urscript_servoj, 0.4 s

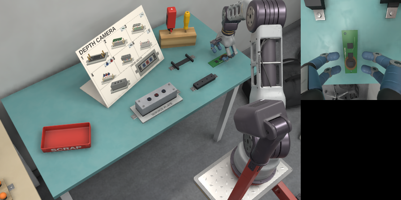R joints 33 41 90 0 48 -33, 826 -336 33, 1 0 -100, 100 0 1, 49, tips 18 -32 131, 18 32 131, -18 32 131, -18 -32 131. Torso joints 333. Camera 92 653 1150, 50 -36 -79, -59 -81 0
servoj([0.5758, 0.7210, 1.5794, 0.0050, 0.8358, -0.5769])
rq_move(156)
set_thumb([0.018, -0.032, 0.131])
set_index([0.018, 0.032, 0.131])
set_middle([-0.018, 0.032, 0.131])
set_ring([-0.018, -0.032, 0.131])
set_torso([0.333])

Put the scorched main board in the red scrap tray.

servoj([0.5759, 0.7628, 1.5996, 0.0047, 0.7649, -0.5770])
rq_move(155)
set_index([0.018, 0.033, 0.131])
set_middle([-0.018, 0.033, 0.132])
